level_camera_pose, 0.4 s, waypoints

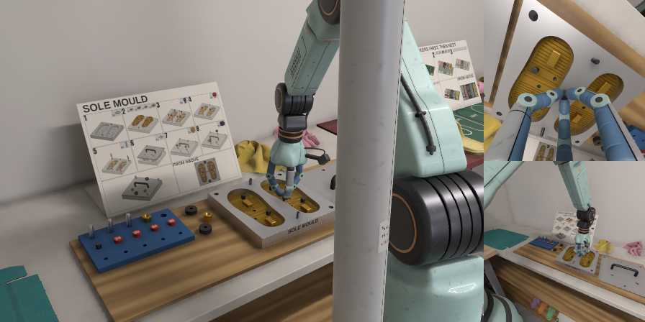R 128 579 1012, -1 100 0, -82 -1 -57, 7, tips 0 -11 146, 10 6 146, -10 6 146. Base. Camera 657, 1 44 90, 100 -3 0
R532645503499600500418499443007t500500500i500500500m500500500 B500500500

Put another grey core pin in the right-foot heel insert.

R537647506500600500418500443000t500508496i490494494m510495494
